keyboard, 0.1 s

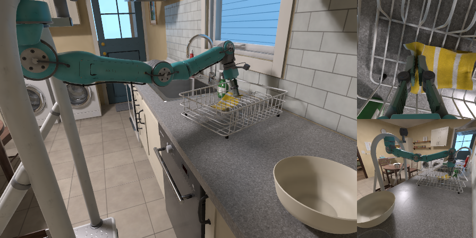R 292 346 1089, 24 94 -22, -65 -1 -76, 4. Camera 1339, -2 41 91, 100 4 0

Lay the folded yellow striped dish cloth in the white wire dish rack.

> d7 f9 w3 i4 j1 x4
